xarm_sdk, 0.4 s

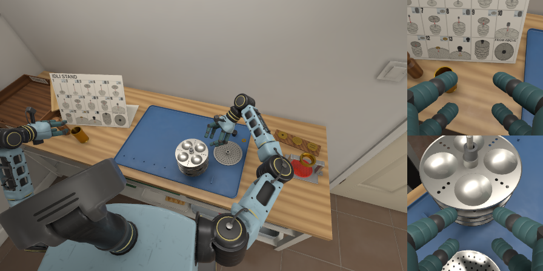R 506 -183 162, -34 60 -73, 87 50 0, 34, tips 19 -25 131, 19 25 131, -19 25 131, -19 -25 131. L 481 469 272, 76 0 -64, 0 -100 0, 34, tips 19 25 131, 19 -25 131, -19 -26 131, -19 26 131. Base. Camera -13 -201 892, 60 6 -80, 6 -100 -4
right.set_servo_cartesian([506.1, -182.6, 161.8, 179.9, -43.3, 119.9])
right.set_gripper_position(256)
right.move_thumb(18.6, -24.8, 131.0)
right.move_index(18.6, 25.0, 131.0)
right.move_middle(-18.6, 25.4, 131.1)
right.move_ring(-18.6, -25.1, 131.0)
left.set_servo_cartesian([480.7, 469.4, 271.8, -179.7, -49.9, -0.4])
left.set_gripper_position(257)
left.move_thumb(18.6, 25.0, 131.0)
left.move_index(18.6, -25.0, 131.4)
left.move_middle(-18.6, -25.7, 131.0)
left.move_ring(-18.6, 25.9, 130.8)
base.move(0.0, 0.0, 0.0)

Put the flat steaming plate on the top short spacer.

right.set_servo_cartesian([531.2, -251.3, 81.1, 180.1, -48.6, 99.5])
right.move_thumb(18.6, -24.9, 130.9)
right.move_index(18.6, 25.0, 130.9)
right.move_middle(-18.6, 25.5, 131.0)
right.move_ring(-18.6, -25.2, 131.0)
left.set_servo_cartesian([480.6, 469.2, 271.8, -179.6, -49.9, -0.4])
left.set_gripper_position(260)
left.move_thumb(18.6, 25.5, 131.0)
left.move_index(18.6, -25.0, 131.3)
left.move_middle(-18.6, -26.1, 131.3)
left.move_ring(-18.6, 26.5, 130.8)
base.move(0.0, -0.2, 0.0)
